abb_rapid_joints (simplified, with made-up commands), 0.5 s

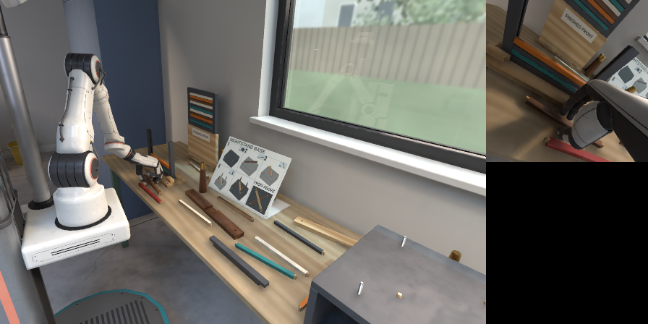R joints -66 29 125 -96 43 129, 389 413 784, 10 1 -100, 99 3 10, 25, tips 21 43 176, 33 90 178, 9 90 177, -14 57 94, -30 56 84. Torso joints 499. Base. Camera 71 -948 1461, 52 77 -38, 84 -54 5
MoveAbsJ [-65.8,28.5,125.2,-96.1,43.4,128.9], v10, fine, tool0;
g_MoveTo 25.3;
Set_thumb [20.7,43.3,176.3];
Set_index [33.4,90.1,178.3];
Set_middle [9.0,89.7,177.4];
Set_ring [-14.2,57.4,93.6];
Set_little [-30.1,55.7,84.4];
Set_torso [499.1];
Set_base [0.0,0.0,0.0];

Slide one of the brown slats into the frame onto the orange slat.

MoveAbsJ [-65.9,29.4,125.1,-97.2,43.7,130.1], v10, fine, tool0;
g_MoveTo 0.0;
Set_thumb [21.2,53.0,175.6];
Set_index [33.4,81.6,177.4];
Set_middle [9.0,81.0,177.4];
Set_ring [-14.3,57.6,93.3];
Set_little [-30.2,55.8,83.9];
Set_base [0.0,0.2,0.0];
